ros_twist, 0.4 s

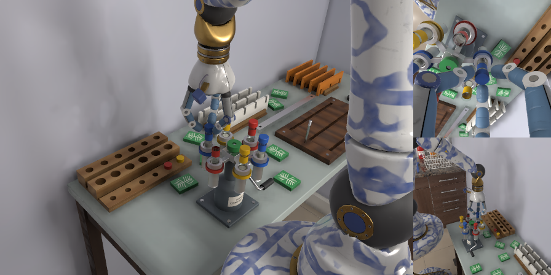R 424 -73 222, 0 -1 -100, 100 -1 0, 25, tips 0 -20 145, 19 11 145, -17 10 146. Base. Camera -12 408 653, 55 -60 -58, -71 -70 5

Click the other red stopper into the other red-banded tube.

twist: {linear: {x: 0.014, y: -0.001, z: 0.066}, angular: {x: 0.00, y: 0.00, z: 0.00}}
gripper: {position: 0.029}
thumb: {thumb_x: 0.000, thumb_y: -0.005, thumb_z: 0.002}
index: {index_x: 0.002, index_y: -0.001, index_z: 0.000}
middle: {middle_x: 0.000, middle_y: 0.000, middle_z: 0.000}
cmd_vel: {linear: {x: 0.000, y: 0.000}, angular: {z: 0.000}}
